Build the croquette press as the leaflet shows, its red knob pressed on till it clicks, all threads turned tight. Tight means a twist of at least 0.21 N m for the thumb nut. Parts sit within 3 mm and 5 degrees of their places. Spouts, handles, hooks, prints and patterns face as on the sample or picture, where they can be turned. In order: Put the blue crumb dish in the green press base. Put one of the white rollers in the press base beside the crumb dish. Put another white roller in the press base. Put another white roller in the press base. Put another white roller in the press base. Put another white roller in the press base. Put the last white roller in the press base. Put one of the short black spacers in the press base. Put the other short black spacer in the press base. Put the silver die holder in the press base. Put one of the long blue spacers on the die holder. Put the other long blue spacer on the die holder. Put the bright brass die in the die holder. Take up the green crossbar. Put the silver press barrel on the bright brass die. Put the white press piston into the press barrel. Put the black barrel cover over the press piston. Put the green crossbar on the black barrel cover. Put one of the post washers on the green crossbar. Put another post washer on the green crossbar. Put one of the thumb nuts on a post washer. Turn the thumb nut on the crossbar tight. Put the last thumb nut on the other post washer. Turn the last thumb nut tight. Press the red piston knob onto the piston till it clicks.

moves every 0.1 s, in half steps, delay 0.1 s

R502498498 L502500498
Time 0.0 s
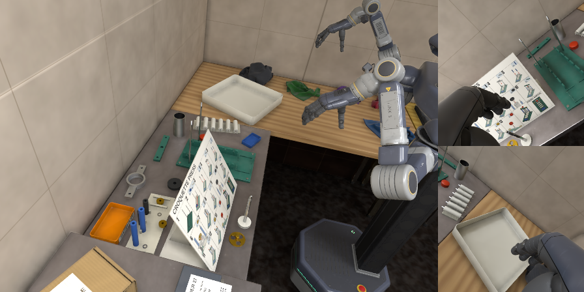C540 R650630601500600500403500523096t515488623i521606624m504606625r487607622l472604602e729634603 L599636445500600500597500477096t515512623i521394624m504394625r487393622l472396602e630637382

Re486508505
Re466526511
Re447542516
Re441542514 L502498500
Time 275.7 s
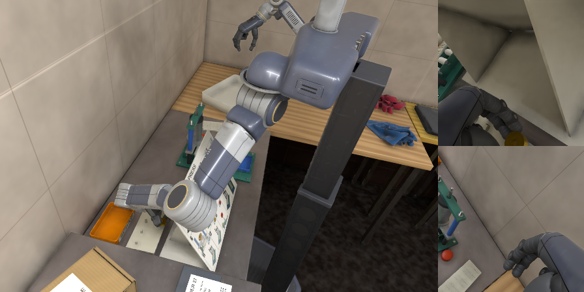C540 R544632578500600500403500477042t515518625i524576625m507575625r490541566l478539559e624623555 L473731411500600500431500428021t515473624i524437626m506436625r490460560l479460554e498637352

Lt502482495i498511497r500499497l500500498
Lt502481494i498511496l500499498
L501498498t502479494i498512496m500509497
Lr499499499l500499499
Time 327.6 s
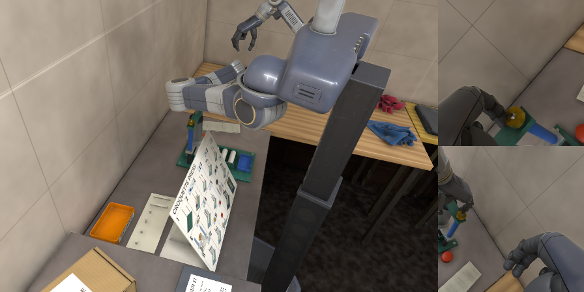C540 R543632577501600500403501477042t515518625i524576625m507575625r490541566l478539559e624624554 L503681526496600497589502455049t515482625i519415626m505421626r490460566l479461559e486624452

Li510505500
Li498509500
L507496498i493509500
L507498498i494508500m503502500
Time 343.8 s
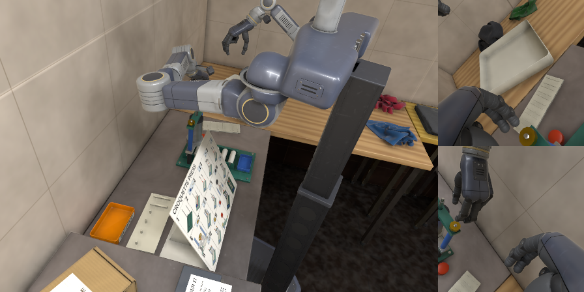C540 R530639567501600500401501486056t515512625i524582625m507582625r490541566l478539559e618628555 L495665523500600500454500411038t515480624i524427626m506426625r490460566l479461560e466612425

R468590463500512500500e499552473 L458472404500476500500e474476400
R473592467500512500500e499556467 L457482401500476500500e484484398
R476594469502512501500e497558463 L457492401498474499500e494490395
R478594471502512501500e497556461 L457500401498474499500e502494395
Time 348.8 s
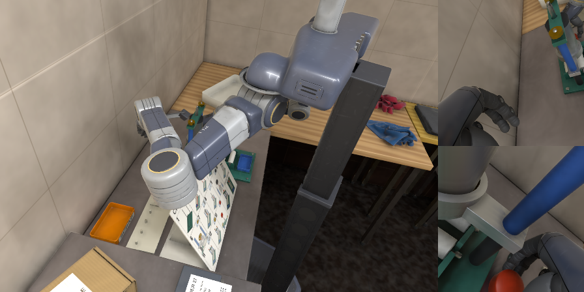C540 R506735544500600500403500523036t515521624i524572625m506573625r490540562l479540555e605667517 L462672446500600499522499402038t515480624i524427626m506426625r490460566l479461560e488611346

R503476500
R502484501r500500497l500500498
hold
Rr500501497l500501498
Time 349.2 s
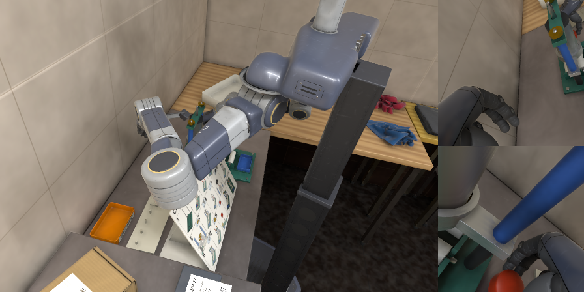C540 R506732544500600500403500523036t515521624i523572625m506573625r491540558l479540553e605667518 L462672446500600499522499402038t515480624i524427626m506426625r490460566l479461560e488611346

hold
R503494500
R505468504t500515497r499501499l500501499
R506438508
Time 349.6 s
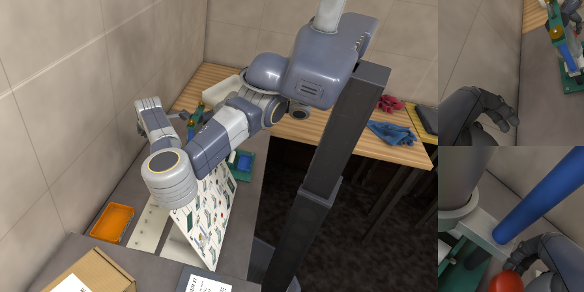C540 R506727545500600500403500523036t515521624i523572625m506573625r490542556l478541551e606666518 L462672446500600499522499402038t515480624i524427626m506426625r490460566l479461560e488611346

R508414512
R511402517500498500500
R510398516501494498500t501516497m500492498r500501499
R507398511500492497500t501518496i499492499m500491498e503472555
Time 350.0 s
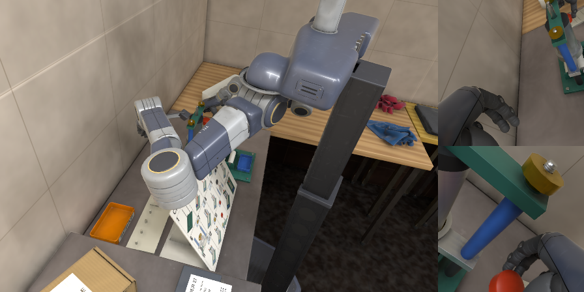C540 R508708548500600501402500522036t515521624i523572625m506573625r490542556l478541551e609663524 L462672446500600499522499402038t515480624i524427626m506426625r490460566l479461560e488611346

R503396503498492499500t501520495i499491498m500490497r500501500e499468557
R501396493500492500500t502521495i499490498m500489497e493470552
R497398482500492500500e484470550
R495402472500492500500e476468550
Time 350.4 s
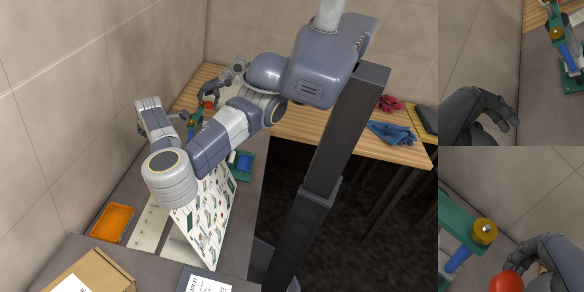C540 R508683546501600501401501515036t515521624i524571625m506572625r490543556l478541551e607657535 L462672446500600499522499402038t515480624i524427626m506426625r490460566l479461560e488611346

R488410456500492500500
R481422442498492499500
R475436427500492497500
R471452416501492498500
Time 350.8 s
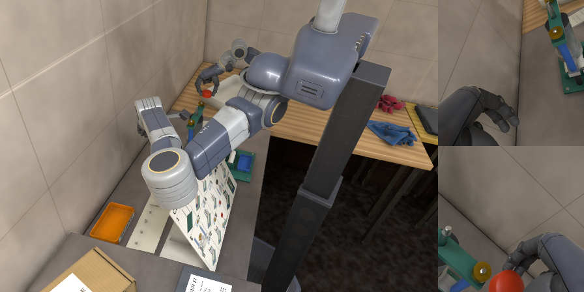C540 R504668534502600501400502509036t515521624i524571625m506572625r490543556l478541551e598651545 L462672446500600499522499402038t515480624i524427626m506426625r490460566l479461560e487611346

R468468408500494500500t501518496i499493499m500491498e431484517
R469484409t501516497i499494499m500492498e431488507
R477508428500498500500t501515497m500493498
R484526450 L503498500
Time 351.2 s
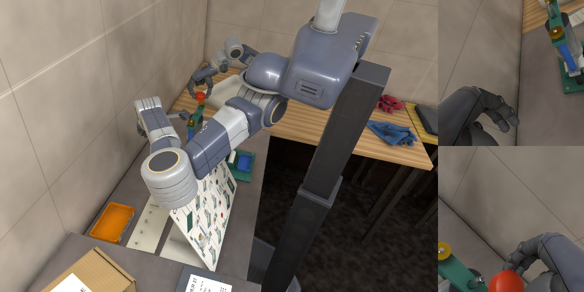C540 R497665516502600502400502506036t515521624i523572625m506573625r490543556l478541551e584649546 L462672446500600499522499402038t515480624i524427626m506426625r490460566l479461560e488611346

R494520476
R501506493
hold
hold
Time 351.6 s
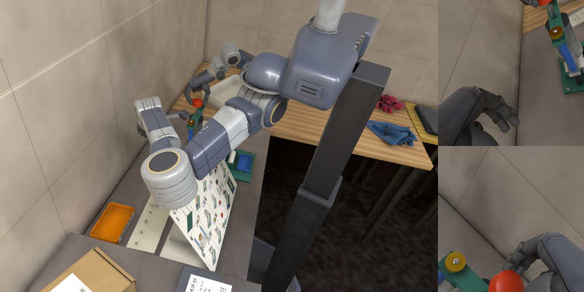C540 R496668512502600501400502506036t515521624i523572625m506573625r490543556l478541551e582650545 L462672446500600499522499402038t515480624i524427626m506426625r490460566l479461560e488611346

hold
R502506501
R502512501497500500500
R504512501
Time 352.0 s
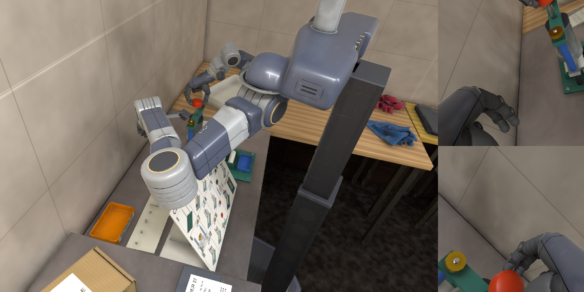C540 R495669513502600500400502506036t515521624i523572625m506573625r490543556l478541551e583651544 L462672446500600499522499402038t515480624i524427626m506426625r490460566l479461560e488611346

R504510501500500500500
R503508500
R503508500
hold
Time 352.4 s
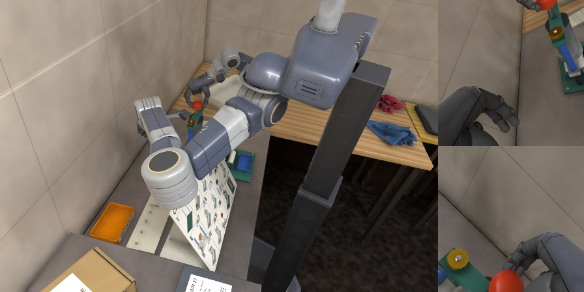C540 R496672513502600500400502506036t515521624i523572625m506573625r490543556l478541551e585652543 L462672446500600499522499402038t515480624i524427626m506426625r490460566l479461560e488611346

R503500500
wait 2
R503502500t502524494i499489498m500488497
R501506498t503532489i499485496m500484494
R501508498t503533489i499485496
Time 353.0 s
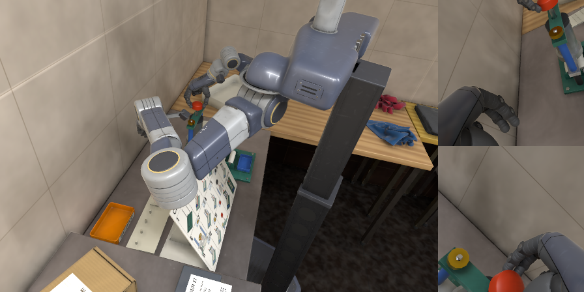C540 R496672512502600500400502506036t515521624i524571625m506572625r490543556l478541551e585653543 L462672446500600499522499402038t515480624i524427626m506426625r490460566l479461560e488611346

R503508500t503534489i498484496m499482494
R503510500
R503514500t504538486i497482495m499480493
R503516500t505542483i498480494m500479492
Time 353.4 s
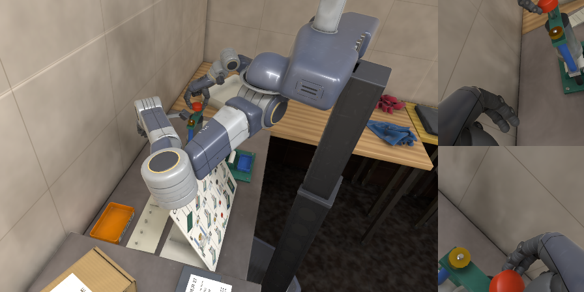C540 R495673512501600501400501506034t514522624i524570625m506572625r490543556l478541551e586653542 L462672446500600500522500402038t515480624i524427626m506426625r490460566l479461560e488611346

R502520501t506546480i498478493m500477491
R502524501
R503528500t506545479
R504530501
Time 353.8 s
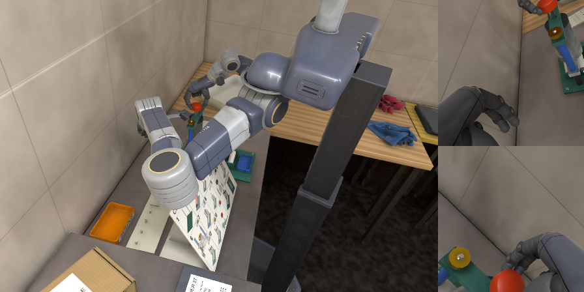C540 R495674512501600501400501506033t515523624i525569625m507572625r490543556l478541551e586654541 L462672446500600500522500402038t515480624i524427626m506426625r490460566l479461560e487611347

R504534501
hold
hold
R504524501t505542482i496481494m498479492e503500503
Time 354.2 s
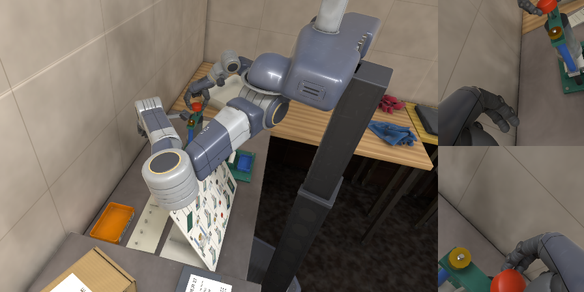C540 R495674512500600501400500506032t515523624i525569624m507572624r490543556l478541551e587654541 L462672445500600500522500402038t515480624i524427626m506426625r490460566l479461560e487611347

R504514501t504535488i497485496m498483495r500501499l500501500
R504508501t503527492i497489497m499486496
R504500501t502523494i498491498m500489497
R506496500t502520495i498492499m500490498
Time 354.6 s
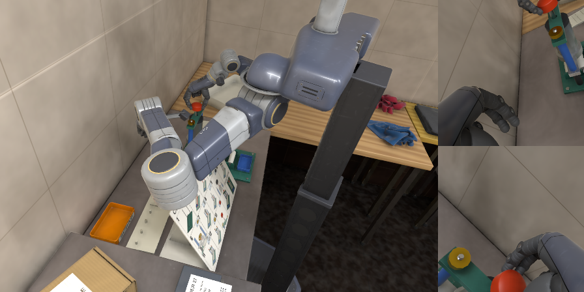C540 R495674513501600501400501506034t514522624i524569624m506571624r490544555l478542551e586653543 L462672446500600499522499402038t515480624i524427626m506426625r490460566l479461560e487611346

R506496500t502518496i499494499m500492498
R506496500t502514497i499495499m500493498
R504496498t501511498i500496499m500495499
Rm500494499
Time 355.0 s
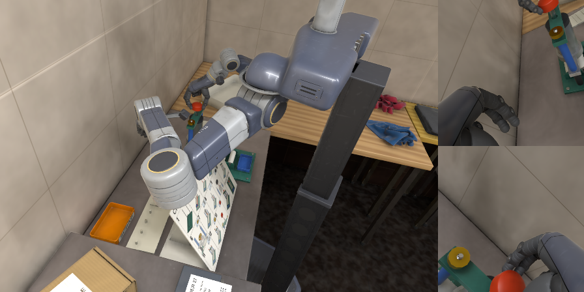C540 R495673513502600500400502506035t515521624i524570625m506572625r490544555l478542551e586653543 L462672446500600499522499402038t515480624i524427626m506426625r490460566l479461560e488611346

Rt500513498
Rt500514497i499495499
hold
hold
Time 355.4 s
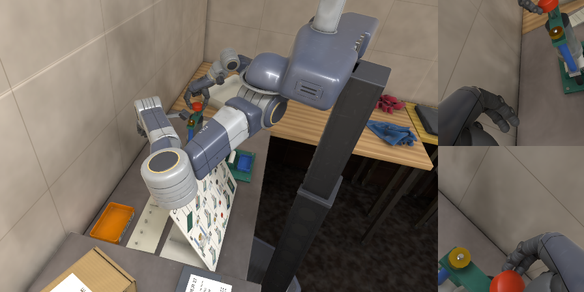C540 R495673512502600500400502506035t515521624i524570625m506572625r490544555l478542551e585653543 L462672446500600499522499402038t515480624i524427626m506426625r490460566l479461560e488611346

R504498501
R503500503
hold
R503500503497500500500t501511498i499496500
Rt500509499i499497500m500495499
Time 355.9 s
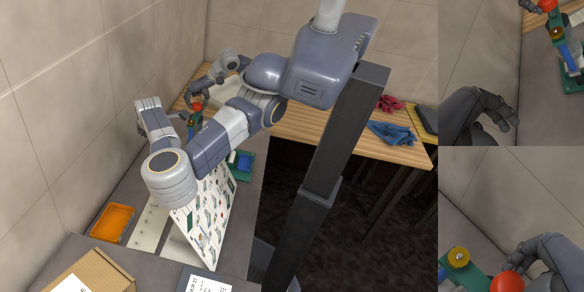C540 R495673513502600500400502506035t515521624i524570625m506572625r490544555l478542551e586653542 L462672446500600499522499402038t515480624i524427626m506426625r490460566l479461560e488611346

hold
Rr500499501l501499500
hold
R503500500
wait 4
R506502500
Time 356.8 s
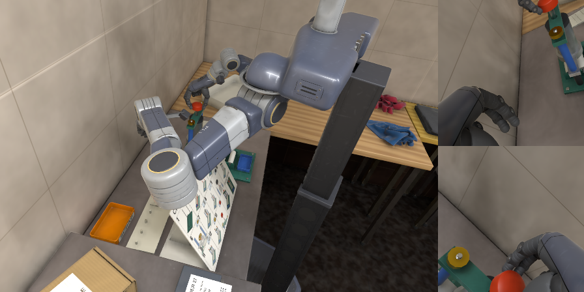C540 R495673513501600499400501506036t514521625i524570625m506572625r490543556l478541551e586653542 L462672446500600499522499402038t515480624i524427626m506426625r490460566l479461560e488611346

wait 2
Rt500511497i500496499
Rt500512497m500494498
Rt500506499i500498500m500497499
R503498500t500500501i499500500m500500501
Rt500498500i499502500m500502500
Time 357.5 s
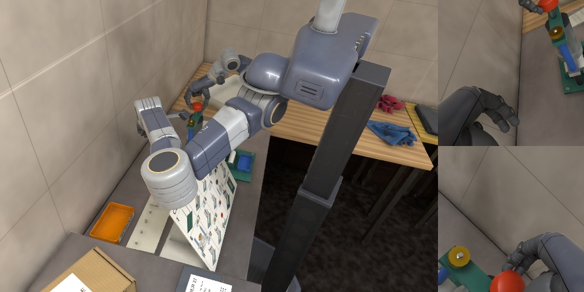C540 R496673513501600499400501506036t514520624i524570625m506572625r490543556l478541551e587653542 L462672446500600499522499402038t515480624i524427626m506426625r490460566l479461560e487611346

Rt500498500i500503500m500503500
Rt500497500i500504500m500504500
Rt500493500i500508500m500507500r500499502l500499501
R503488500t500486500i500515500m500514500r500499504l501497503
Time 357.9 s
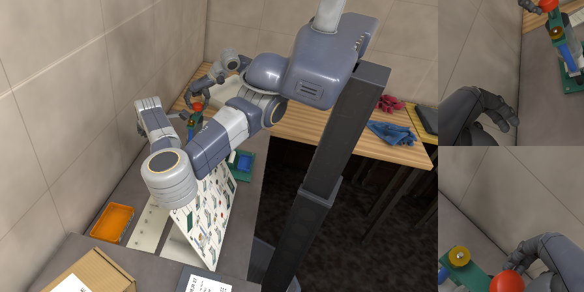C540 R496673513502600499400502506043t514517625i524574625m506576625r490542556l478541551e586653542 L462672446500600499522499402038t515480624i524427626m506426625r490460566l479461560e487611346

R503468500t501486499i500516500m500514500r500499503l500498505
R507454498r500499506
R515448497l500500502
R533450491r500499505l501500502
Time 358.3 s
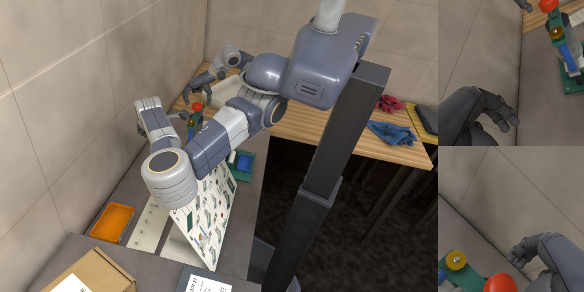C540 R497666513502600499400502506073t515503624i524591625m506591625r490541562l478539556e583650545 L462672446500600499522499402038t515480624i524427626m506426625r490460566l479461560e487611346

R554456485r500500502e514488512
R561466486r500500501l500500502e522494508
R554474488r500500501l500500502
R536484491
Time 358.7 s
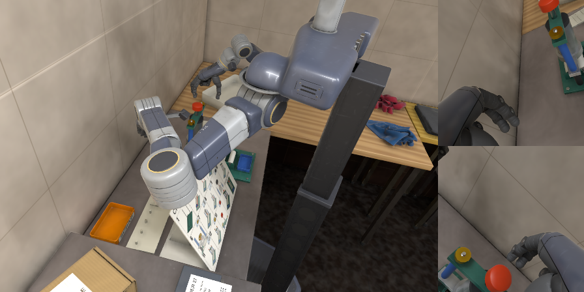C540 R507657510501600499400501506075t515502624i524592625m506592625r490540566l479539558e587649547 L462672446500600499522499402038t515480624i524427626m506426625r490460566l479461560e488611346

R517494496
Rl500500501
hold
hold
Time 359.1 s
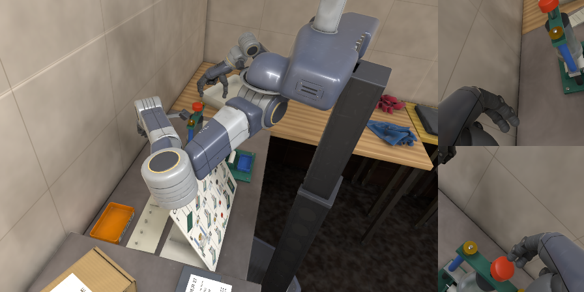C540 R510656509502600499400502506075t515502624i524592625m506592625r490540566l479539559e588649546 L462672446500600499522499402038t515480624i524427626m506426625r490460566l479461560e487611346

hold
hold
hold
hold
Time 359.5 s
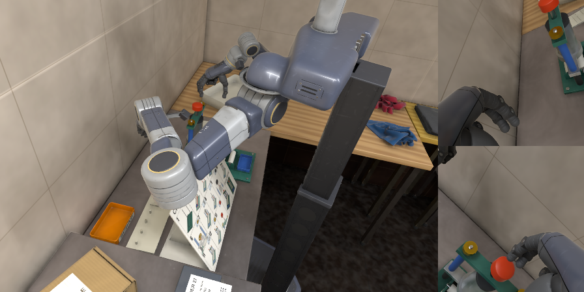C540 R510656509502600499400502506075t515502624i524592625m506592625r490540566l478539560e588649547 L462672446500600499522499402038t515480624i524427626m506426625r490460566l479461560e487611346

hold
hold
hold
hold
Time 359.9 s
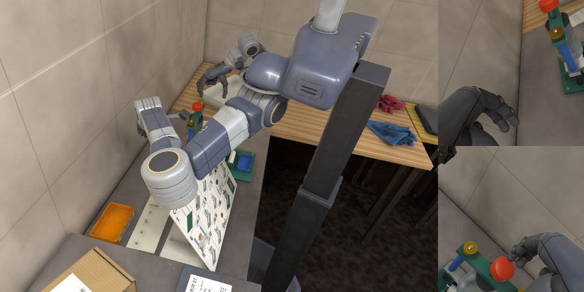C540 R510656509502600499400502506075t515502624i524592625m506592625r490540566l478539560e588649547 L462672446500600499522499402038t515480624i524427626m506426625r490460566l479461560e487611346

hold
hold
hold
hold
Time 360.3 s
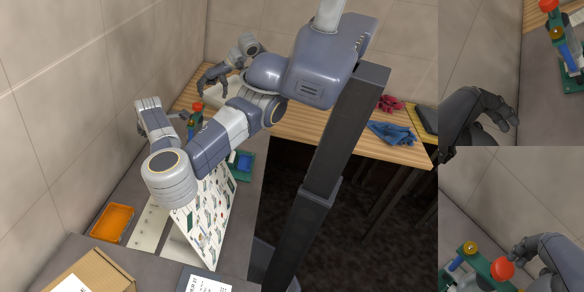C540 R510656509502600499400502506075t515502624i524592625m506592625r490540566l478539560e588649547 L462672446500600499522499402038t515480624i524427626m506426625r490460566l479461560e487611346

done
